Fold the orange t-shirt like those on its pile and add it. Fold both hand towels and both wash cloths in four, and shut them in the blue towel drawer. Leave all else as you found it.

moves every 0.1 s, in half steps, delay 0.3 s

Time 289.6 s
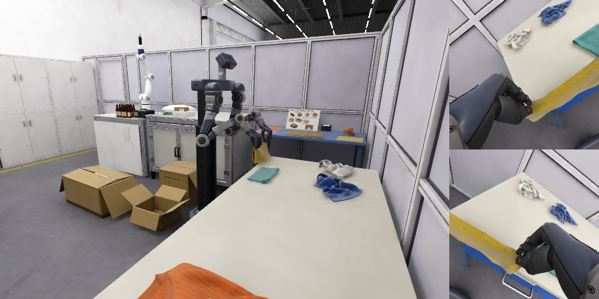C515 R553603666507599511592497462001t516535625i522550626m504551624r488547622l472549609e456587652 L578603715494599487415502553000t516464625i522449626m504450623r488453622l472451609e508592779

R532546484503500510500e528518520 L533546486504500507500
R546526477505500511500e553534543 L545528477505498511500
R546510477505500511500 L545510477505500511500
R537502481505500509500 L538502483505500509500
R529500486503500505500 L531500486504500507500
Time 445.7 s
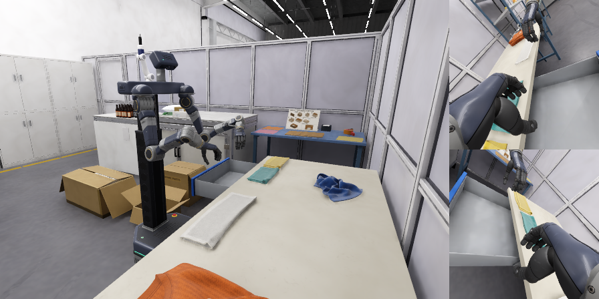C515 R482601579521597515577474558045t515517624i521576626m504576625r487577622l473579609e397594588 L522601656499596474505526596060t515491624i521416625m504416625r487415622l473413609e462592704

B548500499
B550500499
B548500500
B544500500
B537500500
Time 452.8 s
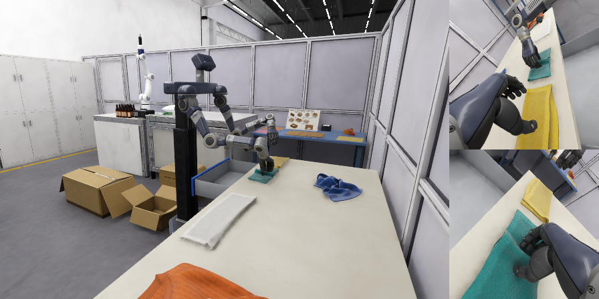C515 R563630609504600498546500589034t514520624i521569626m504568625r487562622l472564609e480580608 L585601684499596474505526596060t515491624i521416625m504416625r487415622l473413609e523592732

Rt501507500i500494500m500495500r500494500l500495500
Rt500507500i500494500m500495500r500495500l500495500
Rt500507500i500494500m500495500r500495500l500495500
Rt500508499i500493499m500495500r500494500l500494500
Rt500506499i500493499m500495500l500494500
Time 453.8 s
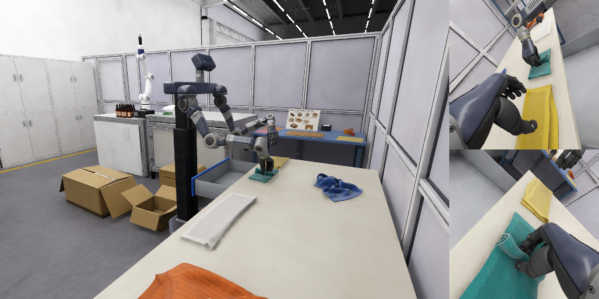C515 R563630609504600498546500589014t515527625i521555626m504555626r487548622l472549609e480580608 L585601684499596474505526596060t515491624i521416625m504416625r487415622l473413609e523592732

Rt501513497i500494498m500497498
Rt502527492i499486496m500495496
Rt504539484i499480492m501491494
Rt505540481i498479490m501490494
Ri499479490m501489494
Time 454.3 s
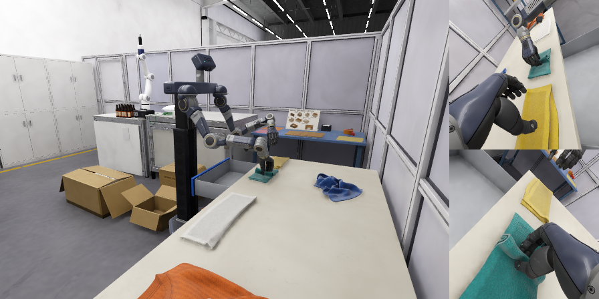C515 R563630609504600498546500589008t515530624i521552625m504552625r487547622l472549609e480580608 L585601684499596474505526596060t515491624i521416625m504416625r487415622l473413609e523592732

R496510500m501488494
Rt505539481i498479490
Ri498478490m500487494
hold
Rt504540481m500487494
Rt505541481i498477489m504488495
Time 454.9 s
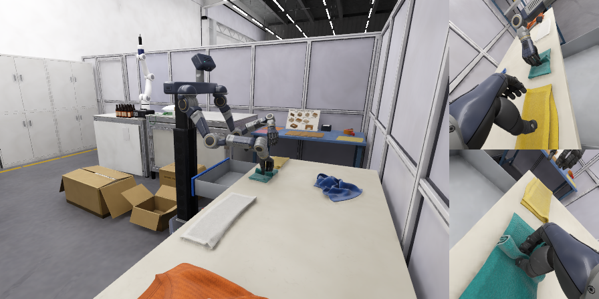C515 R563630609504600498546500589005t516532624i521551625m506552626r487547622l472549609e480580608 L585601684499596474505526596060t515491624i521416625m504416625r487415622l473413609e523592732

Rt505542480
Rm503487494
hold
hold
Rm502487493
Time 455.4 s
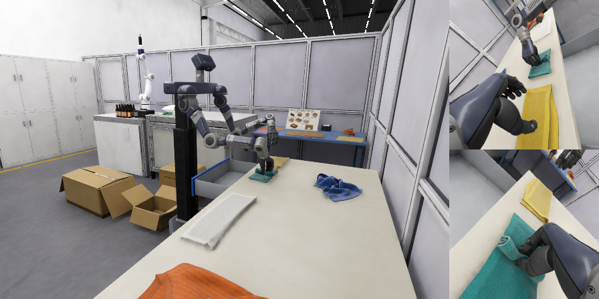C515 R563630609504600498546500589004t516531625i521549625m505550626r487547622l472549609e480580608 L585601684499596474505526596060t515491624i521416625m504416625r487415622l473413609e523592732

hold
hold
hold
hold
hold
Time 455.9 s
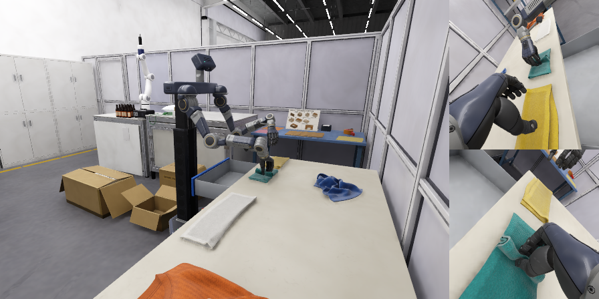C515 R563630609504600498546500589004t516530625i521549625m505550626r487547622l472549609e480580608 L585601684499596474505526596060t515491624i521416625m504416625r487415622l473413609e523592732

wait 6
R494494501
R494476501
R496464500
R496458500
R497456499
R498458501
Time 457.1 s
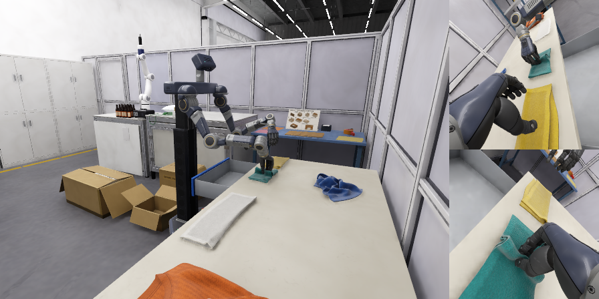C515 R563626609503600498546500589004t516531625i521549625m505550626r487547622l472549609e480580608 L585601684499596474505526596060t515491624i521416625m504416625r487415622l473413609e523592732

R498458501
R496458500
R494458501
R492460502
R489460501
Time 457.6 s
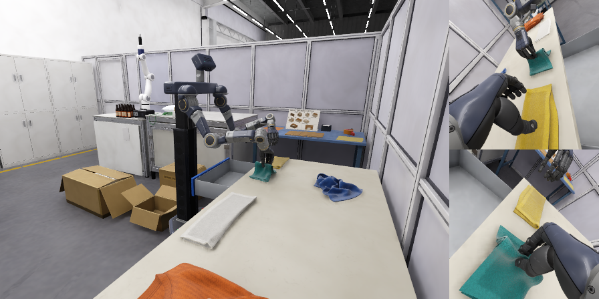C515 R562614609503600498546500589004t516531625i521549625m505550626r487547622l472549609e481578607 L585601684499596474505526596060t515491624i521416625m504416625r487415622l473413609e523592732

R489460501
R489460501
R488460502
R485460501
R487464500
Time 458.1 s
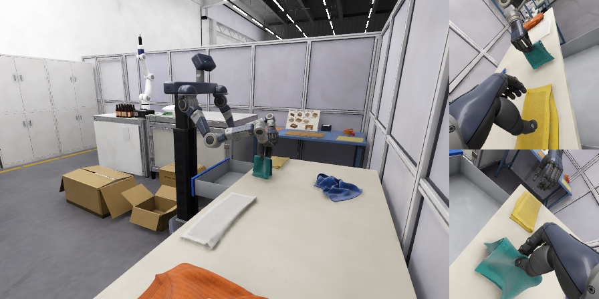C515 R560604609503600498546500589004t516531625i521549625m505550626r487547622l472549609e481577605 L585601684499596474505526596060t515491624i521416625m504416625r487415622l473413609e523592732

R491478500
hold
R498498501
hold
hold
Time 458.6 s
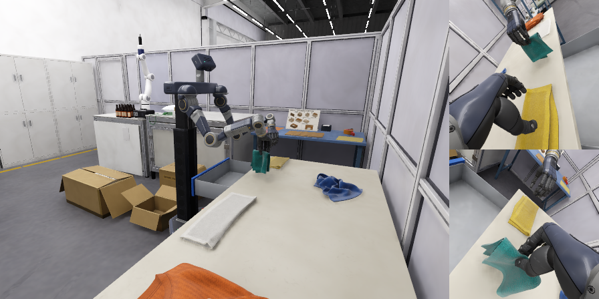C515 R558597609503600498546500589004t516531625i521549625m505550626r487547622l472549609e481576605 L585601684499596474505526596060t515491624i521416625m504416625r487415622l473413609e523592732

hold
hold
hold
hold
hold
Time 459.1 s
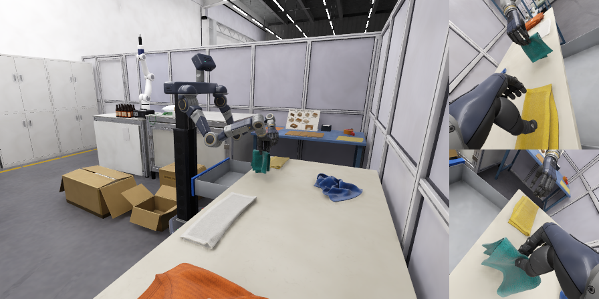C515 R558596609503600499546500589004t516531625i521549625m505550626r487547622l472549609e482576604 L585601684499596474505526596060t515491624i521416625m504416625r487415622l473413609e523592732

hold
hold
hold
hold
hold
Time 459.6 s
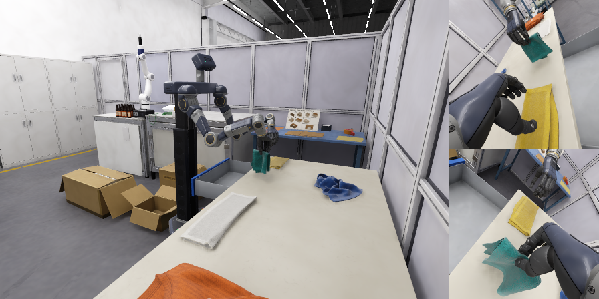C515 R558597609503600499546500589004t516531625i521549625m505550626r487547622l472549609e482576605 L585601684499596474505526596060t515491624i521416625m504416625r487415622l473413609e523592732

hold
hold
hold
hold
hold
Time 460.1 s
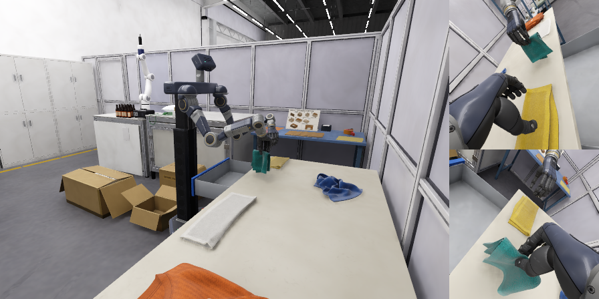C515 R558597609503600499546500589004t516531625i521549625m505550626r487547622l472549609e482576605 L585601684499596474505526596060t515491624i521416625m504416625r487415622l473413609e523592732

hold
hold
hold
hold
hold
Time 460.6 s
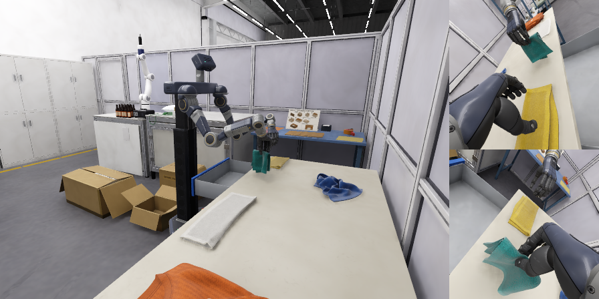C515 R558597609503600499546500589004t516531625i521549625m505550626r487547622l472549609e482576605 L585601684499596474505526596060t515491624i521416625m504416625r487415622l473413609e523592732

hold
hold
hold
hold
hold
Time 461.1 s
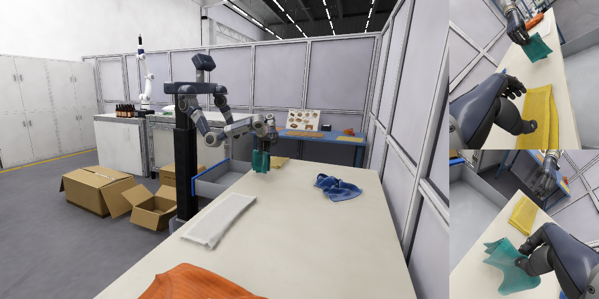C515 R558597609503600499546500589004t516531625i521549625m505550626r487547622l472549609e482576605 L585601684499596474505526596060t515491624i521416625m504416625r487415622l473413609e523592732

R475498491502500499500
R450498479505500497500
R441500475507500496500
R441500475507500496500t505543480
R444500476507498496500
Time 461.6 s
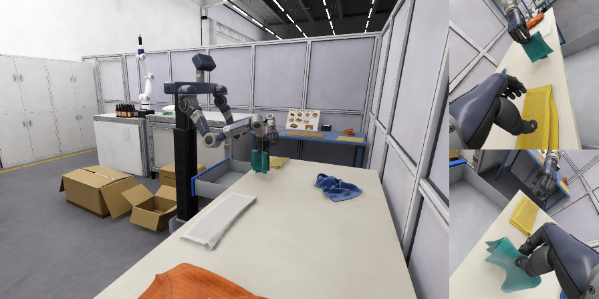C515 R553596607504600500546498589004t516531625i521549625m505550626r487547622l472549609e478579604 L585601684499596474505526596060t515491624i521416625m504416625r487415622l473413609e523592732

R447502477508498498500
R447502477508500498500i497477488e463512490
R447502477507500496500e456508481
R446502475507498496500e455506479
R447502477508498498500t504542479e457506484
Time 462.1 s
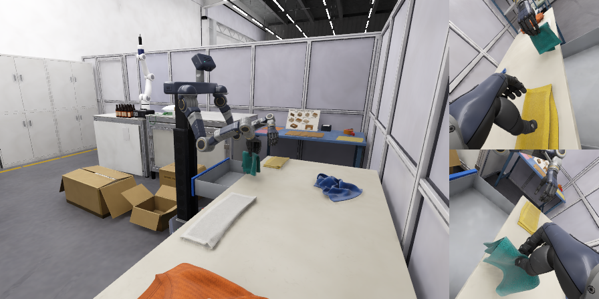C515 R539597601508599507545490589004t516532625i521550626m505551627r487547622l472549609e468584604 L585601684499596474505526596060t515491624i521416625m504416625r487415622l473413609e523592732

R447502477506500499500e458506486
R447502477505500497500e457504487
R445504477505498497500e454502486
R443508474504498498500e450500484
R442512472504500498500e447498485
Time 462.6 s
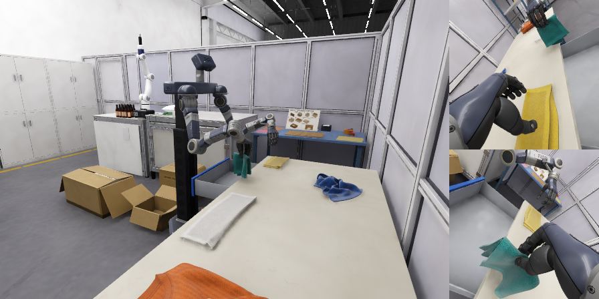C515 R524598594511598513544483588004t516532625i522551626m505551627r487547622l472549609e455586600 L585601684499596474505526596060t515491624i521416625m504416625r487415622l473413609e523592732

R439514471504500498500e444496489
R440518473504500498500e444494489
R443522474504500498500e447494490
R446524475504500498500e450492491
R449526477504500498500e452488492
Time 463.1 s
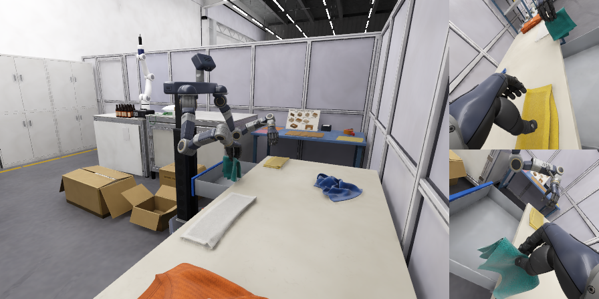C515 R509602586513598517544479588004t516532625i522551626m505551627r487547622l472549609e440586597 L585601684499596474505526596060t515491624i521416625m504416625r487415622l473413609e523592732

R457528483504498498500e458490493
R464530488504498498500e466492496
R473534492502500499500e470494500
R480540497497500499500e473494501
R484552500496500500500e473492501
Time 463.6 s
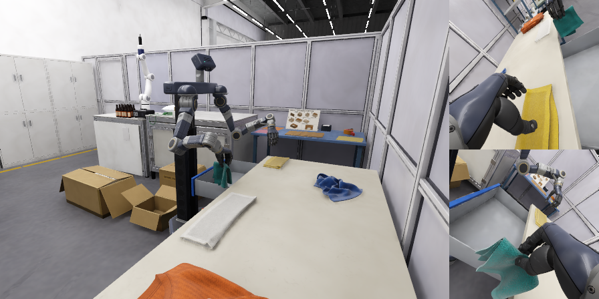C515 R496609581515597520542475587004t516532625i522551626m505552627r487547622l472549609e427584595 L584601684499596474505526596060t515491624i521416625m504416625r487415622l473413609e523592732

R488558502494500501500e480498506
R493552504492500502500e491506512
R499540510488502504500e497510515
R509526525483502507500
R520516541480502509500
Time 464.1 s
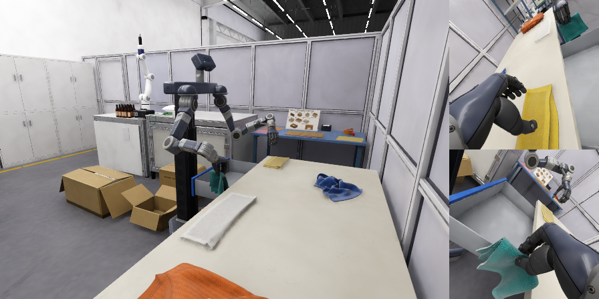C515 R493623580515598516543479588004t516532625i522551626m505552627r487547622l472549609e421584597 L584601684499596474505526596060t515491624i521416625m504416625r487415622l473413609e523592732

R528512556478502510500
R532510564477502508500
R532512564479502507500
R530516559480502509500e509514520
R525524550478502510500e511512517
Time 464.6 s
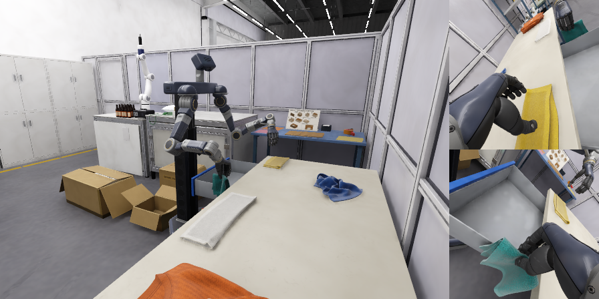C515 R498629591507600497545499589004t516532625i522550626m505551627r487547622l472549609e422589605 L584601684499596474505526596060t515491624i521416625m504416625r487415622l473413609e523592732

R520532541478502510500e517516527
R518540538478502510500
R519546535477502508500
R518550533477502508500
R517550532479502507500
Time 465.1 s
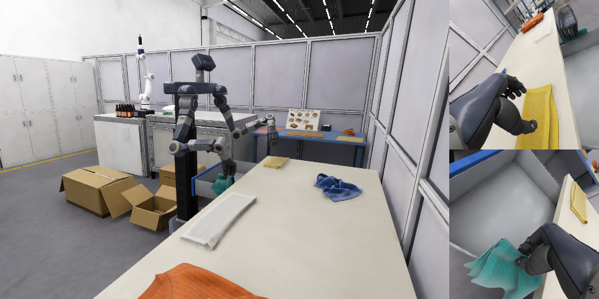C515 R505637603498597477546521586004t516532625i522550626m505551627r487547622l472549609e425593612 L585601684499596474505526596060t515491624i521416625m504416625r487415622l473413609e523592732

R519550526480502506500
R520550525484502504500
R522548524483500502500
R524544528483500502500
R526536531486502503500
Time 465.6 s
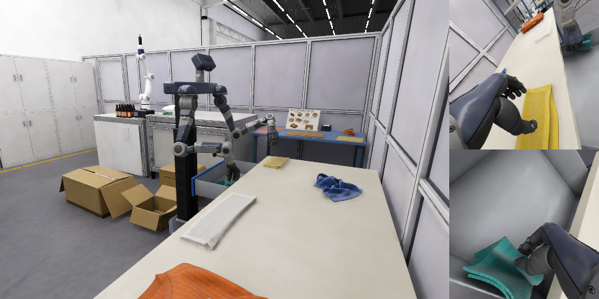C515 R510651610491591460546540579004t516531625i522550625m505550626r487547622l472549609e430596616 L585601684499596474505526596060t515491624i521416625m504416625r487415622l473413609e523592732

R529526537488502504500
R533520544488502504500
R533514544488502504500
R520506528
R506500511
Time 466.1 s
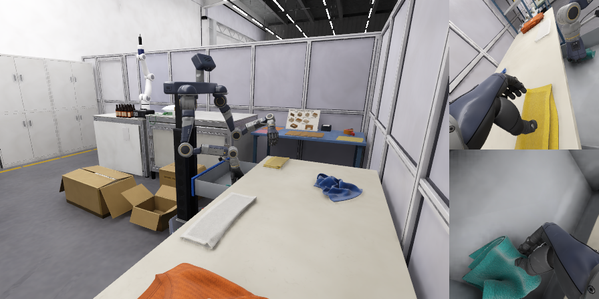C515 R518660619487585448545552573004t516531625i522549625m505550626r487547622l472549609e440596615 L585601684499596474505526596060t515491624i521416625m504416625r487415622l473413609e523592732

hold
hold
hold
R498500501
R497500499
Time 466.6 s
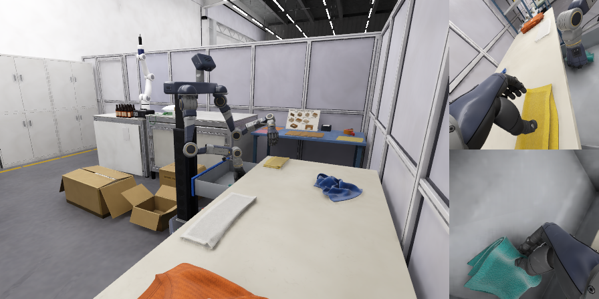C515 R521661622486583446545554571004t516531625i522549625m505550626r487547622l472549609e445595614 L584601684499596474505526596060t515491624i521416625m504416625r487415622l473413609e523592732

hold
R497500499
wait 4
R499500503489502506500
R501500506482502512500
R505500509478502514500
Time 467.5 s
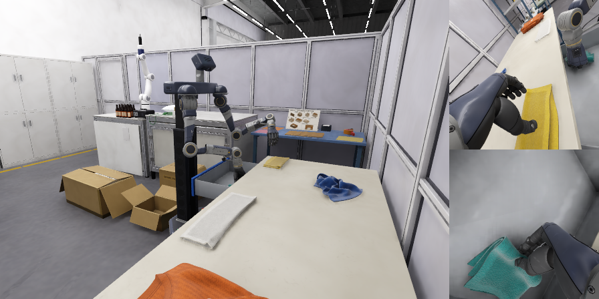C515 R521661622486583446545554571004t516531625i522549625m505550626r487547622l472549609e445595614 L585601684499596474505526596060t515491624i521416625m504416625r487415622l473413609e523592732

R505498509477504512500
R502498508477504512500
R502500508477504512500
R504500507477502512500
R504500507478502514500
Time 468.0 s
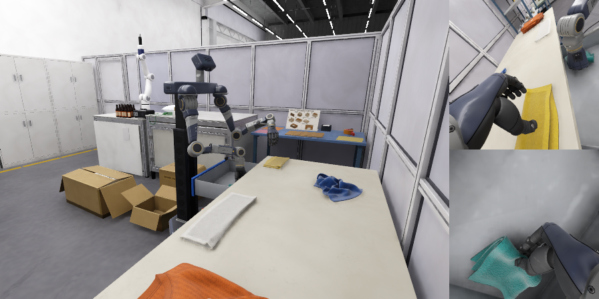C515 R521661624476571433540570560004t516531625i522549625m505549626r487547622l472549609e457592612 L585601684499596474505526596060t515491624i521416625m504416625r487415622l473413609e523592732

R501500506478504514500
R501500506479504511500
R500500504488502507500
hold
hold
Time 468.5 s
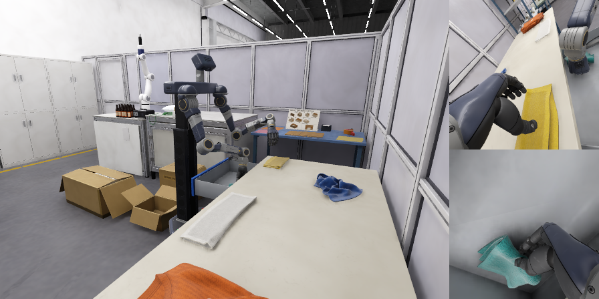C515 R522661625466551421531585542004t516531626i522549625m505549626r487547622l472549609e472588616 L585601684499596474505526596060t515491624i521416625m504416625r487415622l473413609e523592732

hold
hold
hold
R498498501t504543480i496479489
R498498501502500499500t502533487i498487494m500495497r500505500l499505501
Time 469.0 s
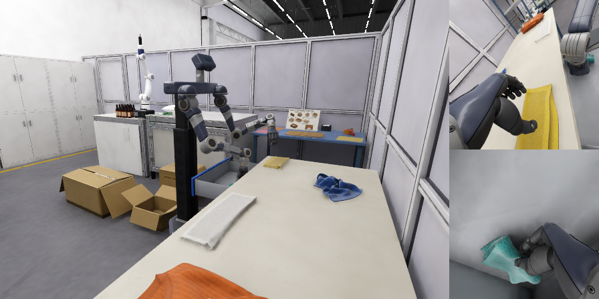C515 R522661625465548420530587539004t516531626i522549625m505549626r487547622l472549609e473588617 L585601684499596474505526596060t515491624i521416625m504416625r487415622l473413609e523592732

R498498501t500512495i499505499m499509499r500510500l499512501
R498498501502500499500t498497499i499516500m499513500r499519500l500519500
Rt497494499i496516500m499517500r500514500
R500496500502500499500t498492500i497515499m500514500l501507499
Rt499495500i498508500m500508500r501505500l501504499
R498496501504500498500t500499500i499502500m500501500
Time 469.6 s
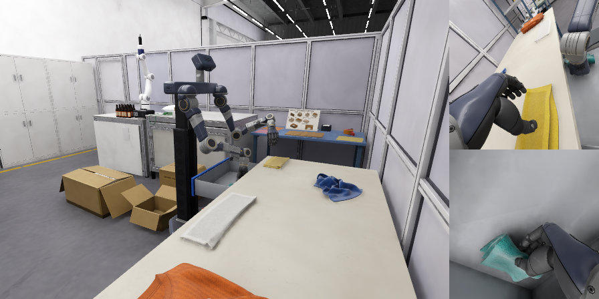C515 R522660625465550420530586540014t516531624i523559625m504560625r487561622l471564610e473588616 L585601684499596474505526596060t515491624i521416625m504416625r487415622l473413609e523592732

Rm500498500
R498498501
R499498503502498499500
hold
hold
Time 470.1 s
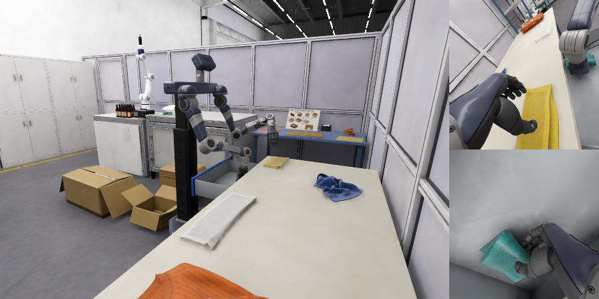C515 R522660626466551421531585542029t515525624i521569625m504569625r488568622l472570609e472588616 L585601684499596474505526596060t515491624i521416625m504416625r487415622l473413609e523592732

hold
R509496520507500496500
R518492542512500493500
R519486544514498492500
R513482536516498491500
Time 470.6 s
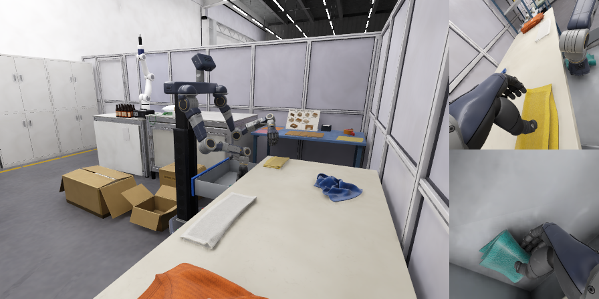C515 R523660628467554423532583545028t515525624i521568625m504568625r488568622l472570609e472588616 L585601684499596474505526596060t515491624i521416625m504416625r487415622l473413609e523592732

R505472527521498489500
R502460521525498487500e468508479
R498450517526498486500
R495444512525496487500
R493442508526496488500
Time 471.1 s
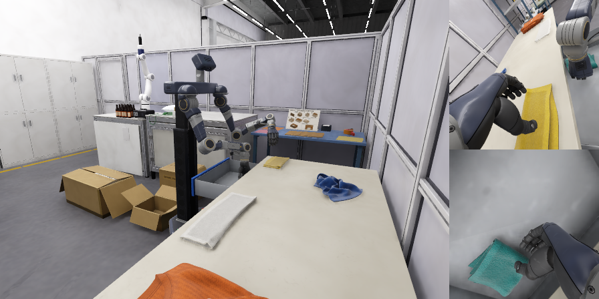C515 R527654638474570433539571559028t515525624i521568625m504568625r488568622l472570609e469590615 L585601684499596474505526596060t515491624i521416625m504416625r487415622l473413609e523592732

R490446503527498490500
R490448499528498489500
R489448497528498489500
R489448497527498490500
R488448495527498490500
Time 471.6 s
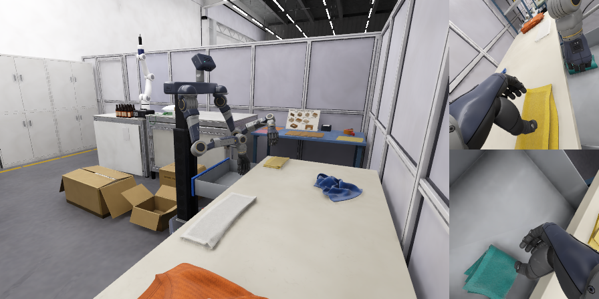C515 R526639640486587453544548576028t515525624i521568625m504568625r488568622l472570609e456593613 L585601684499596474505526596060t515491624i521416625m504416625r487415622l473413609e523592732

R488448491527498490500
R487450489528498489500
R485450485528498489500
R485452485527498490500e479500500
R490470490515498494500
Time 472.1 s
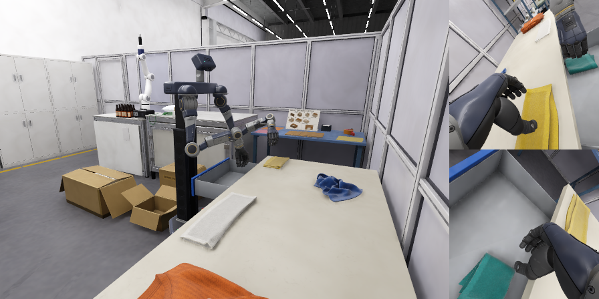C515 R524626639496597478546522586028t515525624i521568625m504568625r488568622l472570609e447596615 L585601684499596474505526596060t515491624i521416625m504416625r487415622l473413609e523592732

R495490496
hold
hold
hold
R496476468503506501500t500496500i500504500m500504500r500505500l500505500 L507506492504508498500
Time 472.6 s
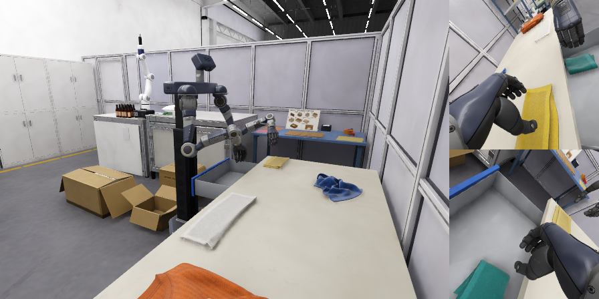C515 R523619638501599490545509589028t515525624i521568625m504568625r488568622l472570609e443596616 L585601684499596474505526596060t515491624i521416625m504416625r487415622l473413609e523592732

R497454436506510499500t500487500i500513500m500513500r500511500l500513500 L517512484509516495500
R500450420507512496500t500484500i500515500m500516500r500515500l500515500 L519516481511520494500
R503456421508512498500 L517518482512520496500
R503460421508512498500l500505500 L516520483512520496500
R503466421505512497500 L514520483509520495500
